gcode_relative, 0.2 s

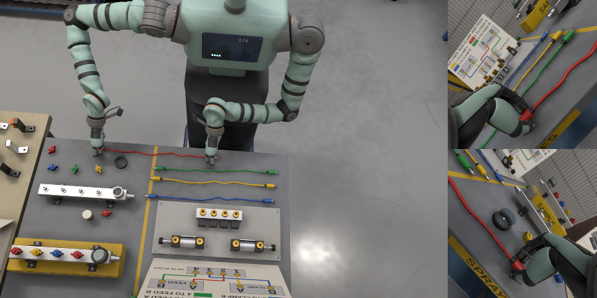R 317 -455 863, 4 -12 -99, 100 0 4, 21, tips 12 23 104, 18 56 106, 4 56 105. L 319 -43 863, 3 4 -100, -100 1 -3, 21, tips 13 -23 104, 18 -56 106, 3 -56 105. Base. Camera 859 -43 2120, -42 4 -91, -5 100 6

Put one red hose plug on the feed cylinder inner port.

T1 G91 G1 X-0.5 Y-0.7 Z1.7 A0.0 B0.0 C0.0 S11.6
T1 M100 (thumb) -0.4 1.5 0.0
T1 M100 (index) 0.0 -2.6 0.0
T1 M100 (middle) 0.0 -1.1 0.0
T2 G91 G1 X-0.1 Y0.1 Z0.5 A0.0 B0.0 C0.0 S12.7
T2 M100 (thumb) 0.0 -1.2 0.0
T2 M100 (index) 0.0 2.6 0.1
T2 M100 (middle) 0.0 1.1 0.0
